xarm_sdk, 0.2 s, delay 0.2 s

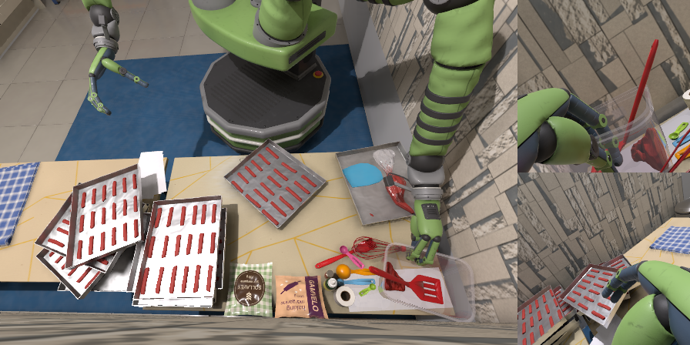R 569 14 588, 0 81 -59, 100 -4 -6, 118, tips 15 -28 141, 23 110 144, 6 110 144. L 307 884 400, 38 35 -86, -63 -59 -51, 0, tips 15 -32 147, 27 -43 143, 8 -48 145. Camera 648 750 1117, -28 -41 -87, -72 69 -9
right.set_servo_cartesian([569.5, 14.0, 588.2, -174.4, -53.5, 83.2])
right.set_gripper_position(850)
right.move_thumb(15.1, -27.7, 140.8)
right.move_index(23.2, 110.2, 143.8)
right.move_middle(6.2, 110.4, 143.8)
left.set_servo_cartesian([307.4, 884.2, 399.8, -149.2, -0.1, -47.0])
left.set_gripper_position(0)
left.move_thumb(14.5, -31.8, 146.5)
left.move_index(27.2, -42.9, 142.8)
left.move_middle(8.4, -47.9, 144.7)

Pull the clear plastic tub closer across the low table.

right.set_servo_cartesian([569.5, 13.8, 588.3, -174.5, -53.5, 83.3])
left.set_servo_cartesian([306.5, 884.2, 418.2, -149.1, -0.2, -47.1])
left.move_thumb(21.0, -66.6, 140.4)
left.move_index(18.2, -26.9, 133.8)
left.move_middle(5.4, -32.2, 135.8)
